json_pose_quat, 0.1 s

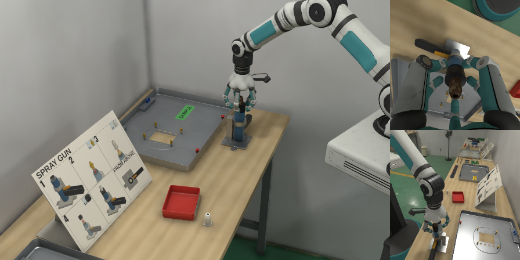R 700 -1 172, 0 0 -100, 14 99 0, 53, tips 0 -34 146, 33 -10 146, 20 28 146, -20 28 146, -33 -11 147. Camera -487 1318 1191, 62 -57 -54, -67 -74 -1
{"arm": {"position": [0.700, -0.001, 0.172], "rotation": [0.001, 0.071, 0.997, 0.001], "gripper": 0.053, "thumb": [0.000, -0.034, 0.146], "index": [0.033, -0.010, 0.146], "middle": [0.020, 0.028, 0.146], "ring": [-0.020, 0.028, 0.146], "little": [-0.033, -0.011, 0.147]}}

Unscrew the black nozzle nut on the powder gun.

{"arm": {"position": [0.701, -0.001, 0.172], "rotation": [0.001, 0.294, 0.956, 0.000], "gripper": 0.054, "thumb": [0.000, -0.035, 0.146], "index": [0.033, -0.010, 0.147], "middle": [0.021, 0.029, 0.146], "ring": [-0.021, 0.028, 0.146]}}
